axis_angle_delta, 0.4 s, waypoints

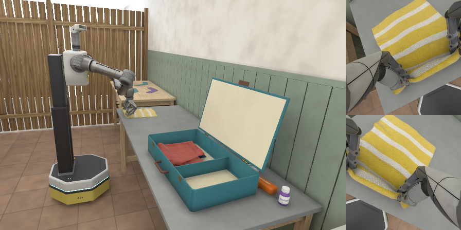R 470 -83 33, -50 9 -86, 87 0 -50, 1, tips 16 37 135, 26 53 135, 6 55 137, -11 51 131. L 466 90 31, -50 -11 -86, -86 -3 50, 0, tips 16 -38 135, 26 -53 135, 8 -53 136, -11 -51 131. Base. Camera 185 -2140 685, 32 90 -30, 95 -32 5

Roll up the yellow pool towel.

right position: 0.7 0.0 -0.1; rotation: 0.01 -0.97 0.26 11.8; gripper: 2.8; thumb: -0.2 -1.1 -0.1; index: 0.1 2.3 0.1; middle: 0.0 1.9 -0.1; ring: 0.0 2.4 0.0
left position: 0.7 0.0 -0.1; rotation: 0.06 -0.97 -0.23 12.0; gripper: 2.8; thumb: -0.2 1.3 -0.1; index: -0.1 -2.2 0.0; middle: -0.1 -2.0 -0.1; ring: 0.0 -2.5 0.1
base: 0.0 0.0 0.0
